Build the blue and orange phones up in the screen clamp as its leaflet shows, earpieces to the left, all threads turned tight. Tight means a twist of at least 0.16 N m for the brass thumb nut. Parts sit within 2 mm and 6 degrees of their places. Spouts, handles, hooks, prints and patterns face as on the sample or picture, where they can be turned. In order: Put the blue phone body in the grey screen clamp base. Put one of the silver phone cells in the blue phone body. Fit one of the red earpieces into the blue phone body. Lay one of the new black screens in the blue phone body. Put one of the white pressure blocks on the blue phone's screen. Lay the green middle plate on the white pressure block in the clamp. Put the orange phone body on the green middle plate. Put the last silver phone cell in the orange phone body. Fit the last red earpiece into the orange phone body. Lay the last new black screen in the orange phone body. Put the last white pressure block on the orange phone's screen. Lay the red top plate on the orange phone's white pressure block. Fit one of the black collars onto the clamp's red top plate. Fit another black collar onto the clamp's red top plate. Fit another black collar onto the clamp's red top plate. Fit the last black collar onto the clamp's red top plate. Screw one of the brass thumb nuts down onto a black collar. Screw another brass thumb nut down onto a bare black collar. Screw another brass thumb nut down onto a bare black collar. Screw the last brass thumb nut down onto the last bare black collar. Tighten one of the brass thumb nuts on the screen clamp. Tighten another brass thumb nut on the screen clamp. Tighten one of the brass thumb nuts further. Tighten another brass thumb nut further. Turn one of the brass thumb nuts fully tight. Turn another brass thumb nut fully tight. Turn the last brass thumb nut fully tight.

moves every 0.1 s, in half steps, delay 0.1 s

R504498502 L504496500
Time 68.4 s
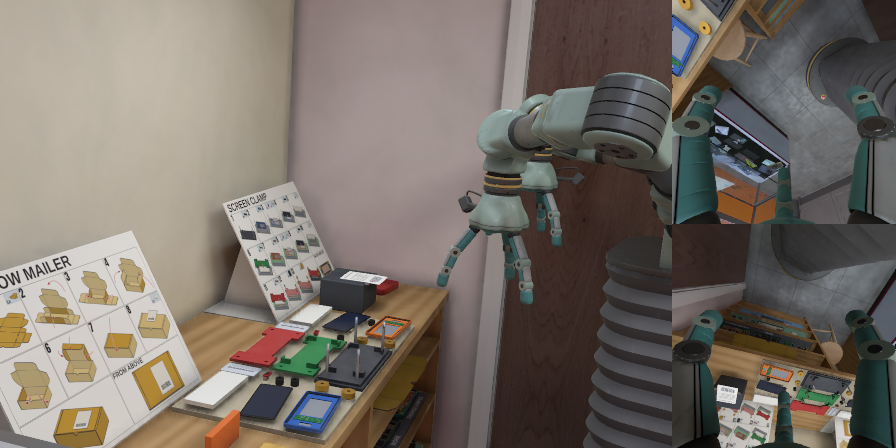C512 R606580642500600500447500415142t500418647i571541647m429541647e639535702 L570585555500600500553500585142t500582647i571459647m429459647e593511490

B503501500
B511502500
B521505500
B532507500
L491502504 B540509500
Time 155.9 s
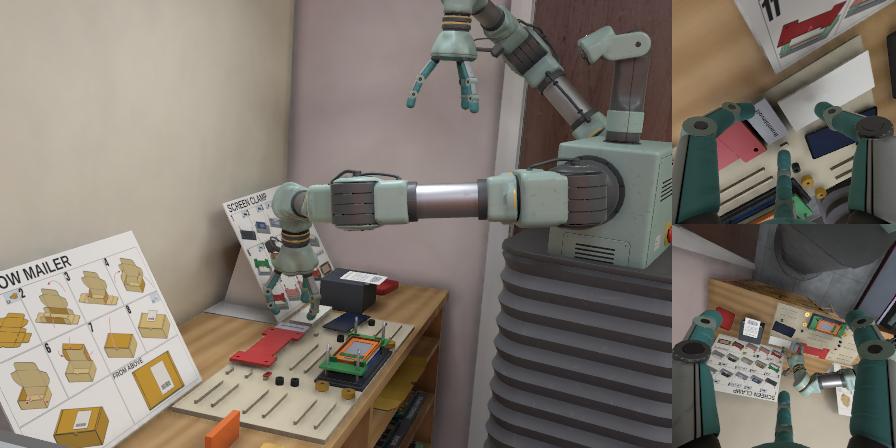C512 R562518658500600500447500415142t500418647i571541647m429541647e610487700 L487631650506598516531483594074t500547647i538478646m462478646e515559578

Li505497501m495497501
Lt500503501i510494502
hold
hold
hold
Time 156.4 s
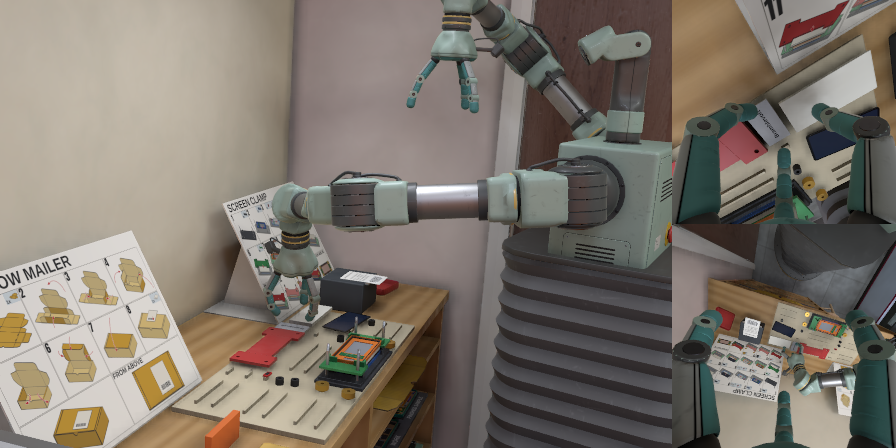C512 R562518658500600500447500415142t500418647i571541647m429541647e610487700 L487631650505598517531483593071t500544647i538479647m463479647e515559577

L504506500500502500500
L503516499
L504524502
L502522501
L504516502
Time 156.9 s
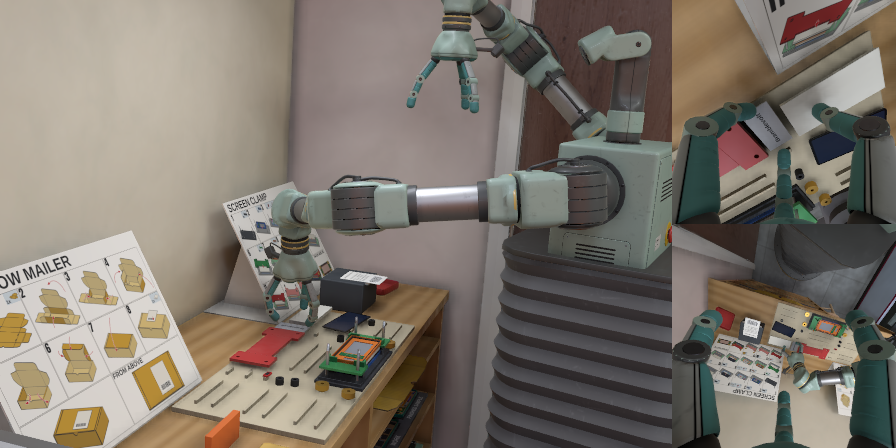C512 R562518658500600500447500415142t500418647i571541647m429541647e610487700 L487634649506598516532483593072t500544647i538478647m462478647e515561578

L503508499t500496496i497502496m503502496
Lt500497499i496502499m504502499
L504500497t500494499i493504498m507504498
Li493503499
Lt500496499m507503498
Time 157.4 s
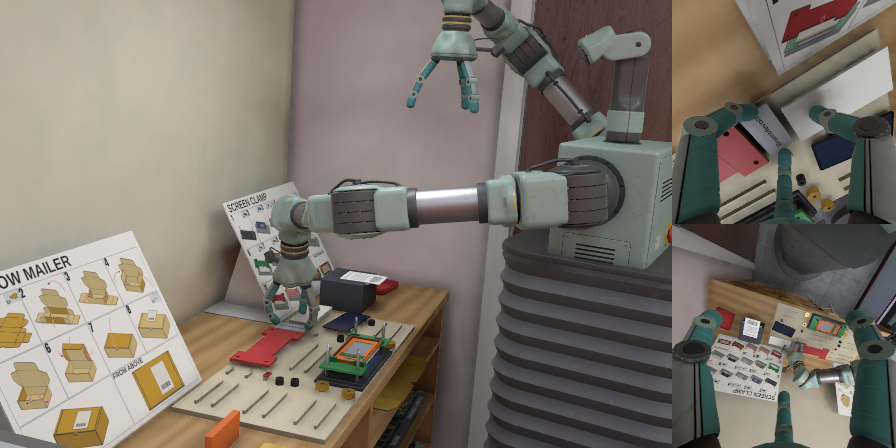C512 R562518658500600500447500415142t500418647i571541647m429541647e610487700 L487637649506598517532482593066t500540645i537480645m464480645e515562578

Li492502498
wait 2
L503494499i493502499
L503490499
L503482499
L504474500
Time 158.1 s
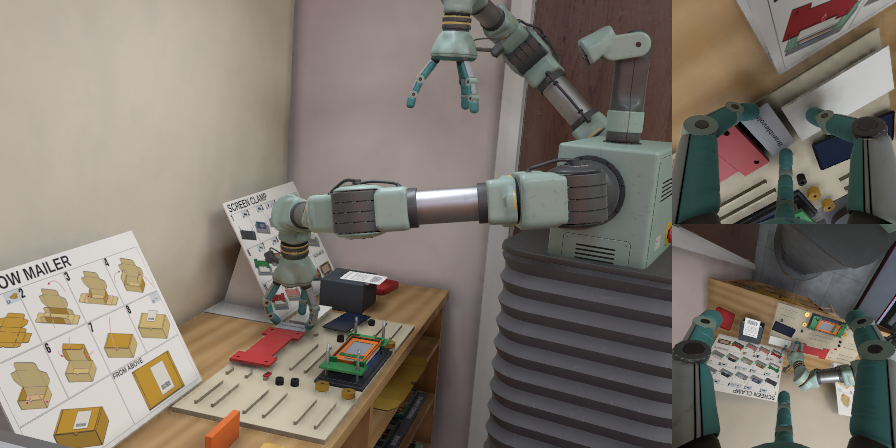C512 R562518658500600500447500415142t500418647i571541647m429541647e610487700 L487637649506598516532483593062t500536644i537482645m463482645e515562578

L504470500
L503470499
L502478501
L502486501
hold
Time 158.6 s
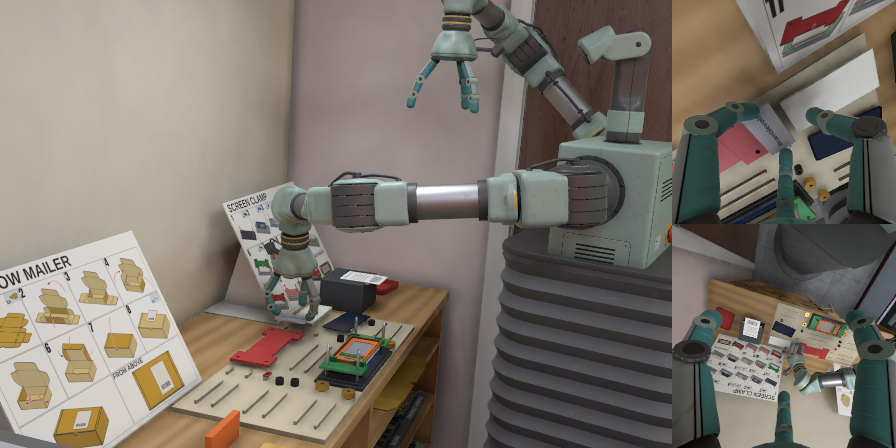C512 R562518658500600500447500415142t500418647i571541647m429541647e610487700 L487631649506598517532483593062t500536644i537482645m463482645e515559577

L504494500
hold
hold
hold
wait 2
L508486493500506500500
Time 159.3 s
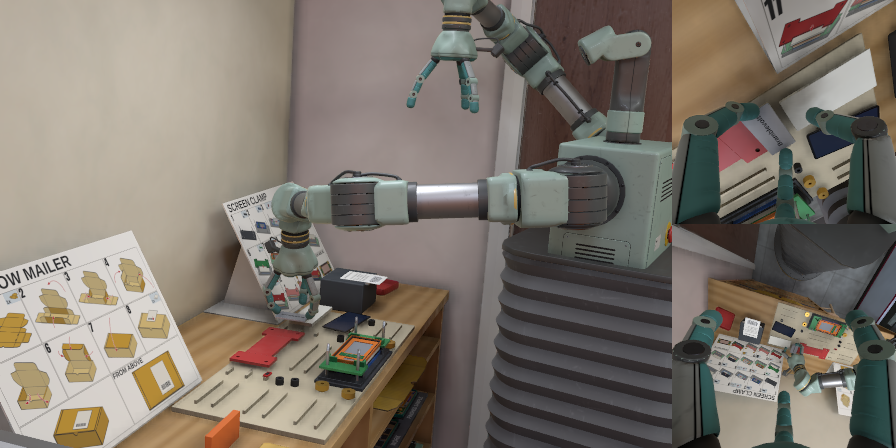C512 R562518658500600500447500415142t500418647i571541647m429541647e610487700 L487631649506598517532483593062t500536644i537482645m463482645e515559577

L515474483500516500500
L533464461500536500500
L550462440498558499500
L563468420498574499500
L568476413496582498500
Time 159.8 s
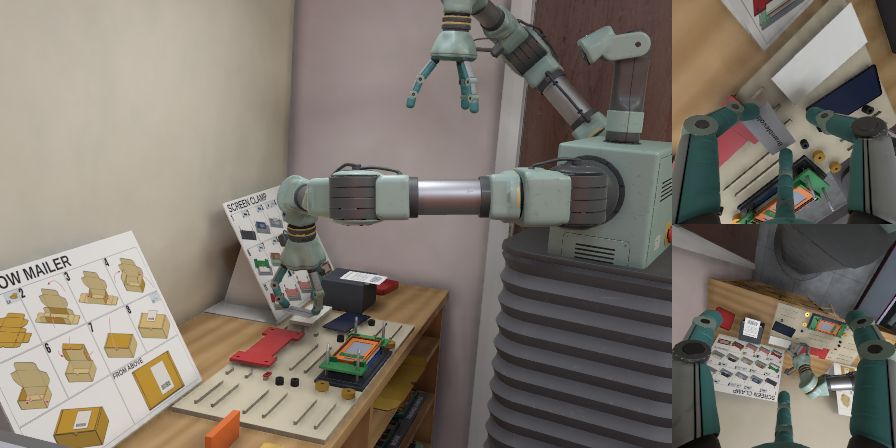C512 R562518658500600500447500415142t500418647i571541647m429541647e610487700 L493625641510599514555483582062t500536644i537482645m463482645e514555570

L570484410496584498500
L572486411496584498500
L572486411496584498500
L573486411496586498500
L572488411496586500500
